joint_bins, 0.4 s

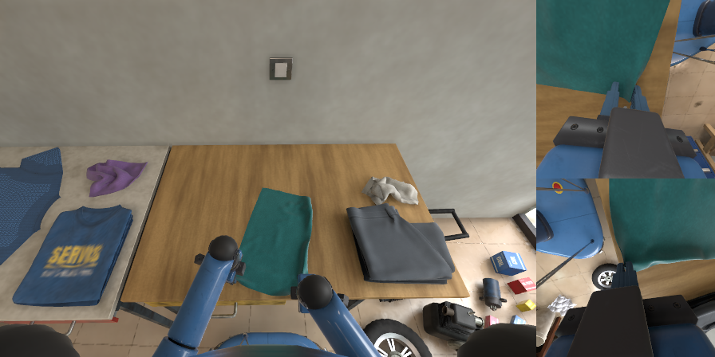R joints -34 -26 124 -7 -88 -56, 287 -109 842, 20 0 -98, 98 -1 20, 3. L joints -20 -11 108 0 -97 -85, 352 116 813, 0 -1 -100, -96 27 -1, 25. Torso joints 732. Base. Head 0 52. Camera 105 0 1652, 62 0 -78, 0 -100 0

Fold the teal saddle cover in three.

128 128 128 128 128 128 17 127 129 127 127 128 129 47 128 128 128 128 128 128
